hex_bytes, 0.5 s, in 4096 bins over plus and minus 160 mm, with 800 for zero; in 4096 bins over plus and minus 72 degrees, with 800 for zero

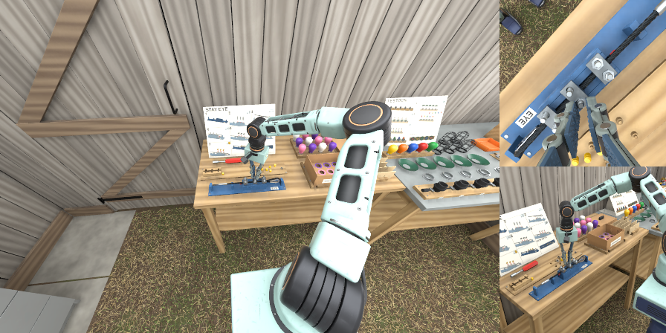R 29 643 551, -1 100 1, -91 -1 42, 12. Base. Camera 725, 0 73 69, 100 0 0

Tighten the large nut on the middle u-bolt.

7FF7DF802805800962CD2800800800
